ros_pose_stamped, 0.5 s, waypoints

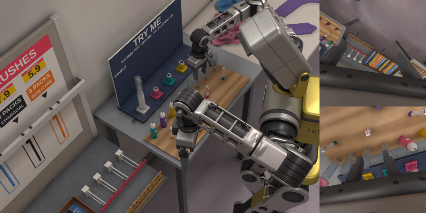R 396 -260 143, 1 0 -100, 47 88 0, 44. L 292 341 476, 0 0 -100, 0 100 0, 110. Base. Camera 114 1000 1514, 23 -59 -77, -96 -27 -8
right_pose: {position: {x: 0.3959, y: -0.2601, z: 0.1427}, orientation: {x: 0.240, y: 0.971, z: 0.000, w: 0.004}}
right_gripper: {position: 0.0435}
left_pose: {position: {x: 0.2923, y: 0.3407, z: 0.4761}, orientation: {x: 0.000, y: 1.000, z: -0.001, w: 0.000}}
left_gripper: {position: 0.1100}
base: {forward: 0.0000, left: 0.0000, turn_left: 0.000}

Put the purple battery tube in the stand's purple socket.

right_pose: {position: {x: 0.3293, y: -0.1875, z: 0.1101}, orientation: {x: 0.170, y: 0.985, z: 0.002, w: -0.002}}
left_pose: {position: {x: 0.2922, y: 0.3405, z: 0.4761}, orientation: {x: 0.000, y: 1.000, z: -0.001, w: 0.000}}
